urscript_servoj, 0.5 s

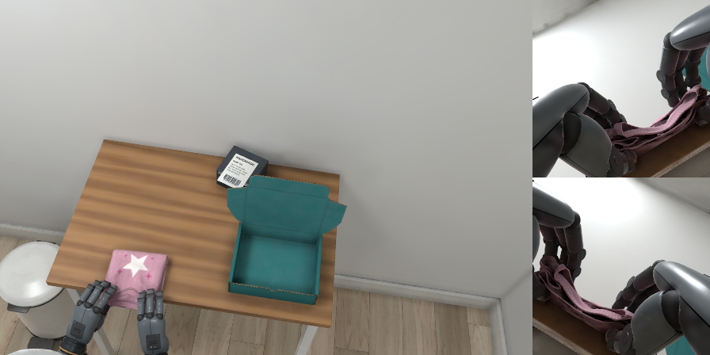R joints 42 19 -107 70 -77 -89 140, 464 89 18, 90 36 -26, 24 9 97, 19, tips 17 30 123, 25 65 124, 6 66 124, -14 64 121. L joints -30 13 -24 100 16 45 -14, 453 186 19, 95 -13 -27, -27 3 -96, 18, tips 17 -31 122, 25 -64 124, 6 -67 124, -14 -63 121. Torso joints 636. Base. Camera -11 -246 1323, 58 9 -81, 25 -97 8
servoj([0.7253, 0.3358, -1.8709, 1.2219, -1.3444, -1.5570, 2.4466]) # right
rq_move(204) # right
set_thumb([0.017, 0.030, 0.123]) # right
set_index([0.025, 0.065, 0.124]) # right
set_middle([0.006, 0.066, 0.124]) # right
set_ring([-0.014, 0.064, 0.121]) # right
servoj([-0.5201, 0.2297, -0.4232, 1.7423, 0.2729, 0.7849, -0.2429]) # left
rq_move(207) # left
set_thumb([0.017, -0.031, 0.122]) # left
set_index([0.025, -0.064, 0.124]) # left
set_middle([0.006, -0.067, 0.124]) # left
set_ring([-0.014, -0.063, 0.121]) # left
set_torso([0.636])
set_base([0.000, 0.000, 0.0000])

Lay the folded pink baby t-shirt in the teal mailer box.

rq_move(255) # right
set_thumb([0.019, 0.055, 0.115]) # right
set_index([0.024, 0.050, 0.120]) # right
set_middle([0.006, 0.056, 0.122]) # right
set_ring([-0.014, 0.060, 0.121]) # right
rq_move(233) # left
set_thumb([0.017, -0.035, 0.123]) # left
set_index([0.025, -0.058, 0.124]) # left
set_middle([0.006, -0.058, 0.124]) # left
set_ring([-0.013, -0.052, 0.120]) # left
